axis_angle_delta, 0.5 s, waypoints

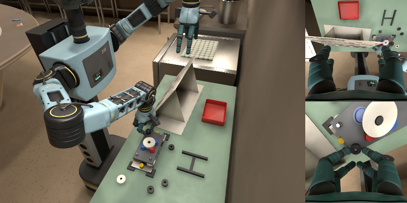R 371 -106 67, -8 5 -100, -52 -86 0, 25, tips 19 -21 130, 19 21 131, -19 9 127, -19 -8 127. L 491 88 402, 0 0 -100, 0 -100 0, 112, tips 19 66 131, 19 -66 131, -19 -66 131, -19 66 131. Base. Camera 637 -611 729, -30 68 -67, 93 37 -5

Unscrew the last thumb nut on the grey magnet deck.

right position: 0.3 0.4 1.1; rotation: -0.06 -0.07 -1.00 14.8; gripper: 2.9; thumb: 0.0 -0.1 0.1; index: 0.0 0.2 0.0; middle: 0.0 1.3 0.4; ring: 0.0 -1.3 0.3
left position: 0.0 0.0 0.0; rotation: 0.63 -0.78 0.00 0.1
base: 0.0 0.0 0.0
